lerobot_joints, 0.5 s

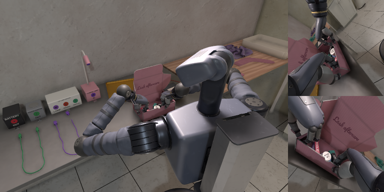R joints 86 28 -92 127 44 -87 88, 456 -16 864, 7 1 -100, 98 20 7, 0, tips 15 41 124, 23 53 126, 7 53 125, -10 43 56, -22 42 51. L joints 43 47 -36 125 74 -81 -19, 449 138 865, 16 4 -99, -27 96 0, 13, tips 15 -33 125, 24 -61 126, 6 -62 126, -10 -40 66, -22 -39 59. Torso joints 577. Base. Camera -374 340 1588, 78 -21 -58, -28 -96 -2
{"right_j1.pos": 86.5, "right_j2.pos": 28.3, "right_j3.pos": -91.9, "right_j4.pos": 126.8, "right_j5.pos": 44.3, "right_j6.pos": -87.2, "right_j7.pos": 88.3, "right_grip.pos": 0, "right_thumb_x.pos": 15.4, "right_thumb_y.pos": 41.0, "right_thumb_z.pos": 123.8, "right_index_x.pos": 23.2, "right_index_y.pos": 53.1, "right_index_z.pos": 125.6, "right_middle_x.pos": 7.0, "right_middle_y.pos": 53.0, "right_middle_z.pos": 125.1, "right_ring_x.pos": -9.9, "right_ring_y.pos": 43.5, "right_ring_z.pos": 55.6, "right_little_x.pos": -21.9, "right_little_y.pos": 42.2, "right_little_z.pos": 50.7, "left_j1.pos": 42.8, "left_j2.pos": 46.6, "left_j3.pos": -35.6, "left_j4.pos": 124.5, "left_j5.pos": 73.8, "left_j6.pos": -80.9, "left_j7.pos": -19.4, "left_grip.pos": 13, "left_thumb_x.pos": 15.3, "left_thumb_y.pos": -33.2, "left_thumb_z.pos": 124.7, "left_index_x.pos": 23.7, "left_index_y.pos": -60.7, "left_index_z.pos": 125.9, "left_middle_x.pos": 6.2, "left_middle_y.pos": -61.6, "left_middle_z.pos": 125.6, "left_ring_x.pos": -9.6, "left_ring_y.pos": -40.5, "left_ring_z.pos": 66.3, "left_little_x.pos": -21.6, "left_little_y.pos": -38.8, "left_little_z.pos": 59.2, "t1.pos": 576.7, "forward.pos": 0.0, "left.pos": 0.0, "turn_left.pos": 0.0}

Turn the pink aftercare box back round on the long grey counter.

{"right_j1.pos": 86.5, "right_j2.pos": 28.3, "right_j3.pos": -91.8, "right_j4.pos": 126.8, "right_j5.pos": 44.3, "right_j6.pos": -87.2, "right_j7.pos": 88.3, "right_grip.pos": 0, "right_thumb_x.pos": 18.6, "right_thumb_y.pos": 67.8, "right_thumb_z.pos": 110.9, "right_index_x.pos": 20.6, "right_index_y.pos": 38.6, "right_index_z.pos": 118.7, "right_middle_x.pos": 4.8, "right_middle_y.pos": 39.6, "right_middle_z.pos": 117.2, "right_ring_x.pos": -10.0, "right_ring_y.pos": 43.7, "right_ring_z.pos": 55.4, "right_little_x.pos": -21.5, "right_little_y.pos": 42.2, "right_little_z.pos": 50.7, "left_j1.pos": 42.8, "left_j2.pos": 46.6, "left_j3.pos": -35.6, "left_j4.pos": 124.5, "left_j5.pos": 73.8, "left_j6.pos": -80.9, "left_j7.pos": -19.4, "left_grip.pos": 0, "left_thumb_x.pos": 15.8, "left_thumb_y.pos": -48.1, "left_thumb_z.pos": 120.8, "left_index_x.pos": 22.8, "left_index_y.pos": -49.3, "left_index_z.pos": 123.8, "left_middle_x.pos": 5.9, "left_middle_y.pos": -52.5, "left_middle_z.pos": 123.3, "left_ring_x.pos": -9.6, "left_ring_y.pos": -40.5, "left_ring_z.pos": 64.3, "left_little_x.pos": -21.0, "left_little_y.pos": -39.3, "left_little_z.pos": 58.1, "t1.pos": 576.8, "forward.pos": 0.0, "left.pos": 0.0, "turn_left.pos": 0.0}
